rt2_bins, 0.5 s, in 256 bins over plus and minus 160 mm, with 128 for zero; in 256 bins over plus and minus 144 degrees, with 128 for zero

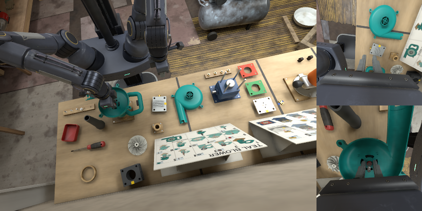R 371 -5 153, 1 0 -100, -100 0 -1, 22. L 309 268 242, 0 -1 -100, 100 4 0, 18. Base. Camera 714 242 888, -36 -3 -93, 19 98 -10

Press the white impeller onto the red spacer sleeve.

0 127 128 141 128 128 128 204 137 120 123 128 128 128 175 128 128 128
